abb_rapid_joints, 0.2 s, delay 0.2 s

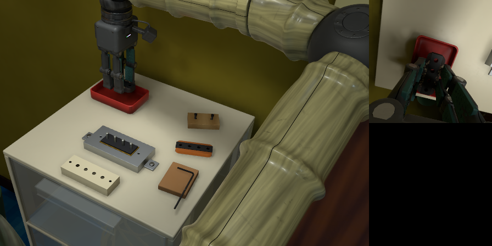R joints 120 14 77 98 -61 -82 -11, 646 145 937, 0 0 -100, -100 1 0, 30. Torso joints 417. Camera 15 -325 1446, 71 33 -63, 47 -88 7
MoveAbsJ [120.2,14.4,77.2,97.9,-61.4,-82.1,-11.3], vmax, fine, tool0;
g_MoveTo 29.7;
Set_torso [417.2];

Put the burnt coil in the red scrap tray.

MoveAbsJ [118.8,14.0,76.3,98.9,-63.0,-80.5,-10.3], vmax, fine, tool0;
g_MoveTo 0.0;
